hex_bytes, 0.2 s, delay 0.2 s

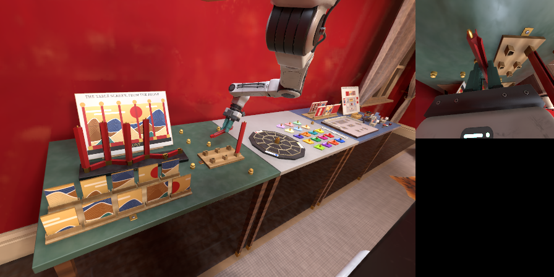R 167 478 1024, -31 88 -35, 74 0 -67, 17. Base. Camera 570, 6 47 88, 99 -13 0

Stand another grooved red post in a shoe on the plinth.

69381379B931942B03FF3800800800
